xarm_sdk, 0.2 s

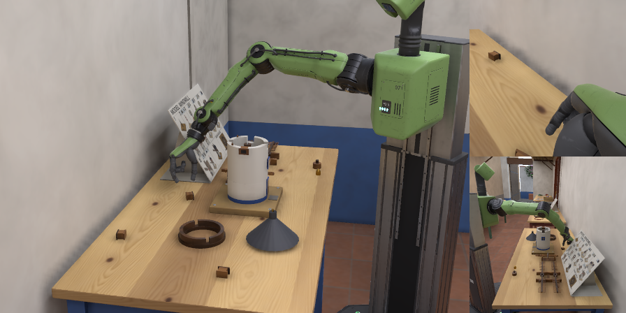R 451 -575 866, 16 32 -93, 86 -50 -3, 24, tips 15 20 124, 15 75 125, 7 43 74, -10 40 66. Base. Camera 1763 893 1643, -69 -65 -34, -68 73 0
arm.set_servo_cartesian([451.2, -575.3, 865.9, -178.2, -21.0, 59.3])
arm.set_gripper_position(215)
arm.move_thumb(15.2, 19.6, 124.2)
arm.move_index(14.9, 74.5, 125.1)
arm.move_middle(6.5, 43.3, 73.8)
arm.move_ring(-9.9, 39.8, 65.7)
base.move(0.0, 0.0, 0.0)

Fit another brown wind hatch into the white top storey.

arm.set_servo_cartesian([453.2, -576.8, 844.6, -178.3, -21.5, 59.6])
arm.set_gripper_position(219)
arm.move_thumb(15.3, 19.3, 124.2)
arm.move_index(14.8, 74.9, 125.1)
arm.move_middle(6.5, 44.1, 73.1)
arm.move_ring(-9.9, 40.0, 65.4)
